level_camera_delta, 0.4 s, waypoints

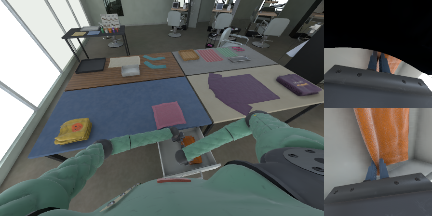R 216 973 233, 41 91 9, 89 -42 19, 10. L 176 974 413, 41 91 9, 89 -42 19, 8. Base. Head -12 50. Camera 1671, 0 77 64, 100 0 0

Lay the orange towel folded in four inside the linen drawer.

R493497498501500500520 L494496498500500499522 B500500500
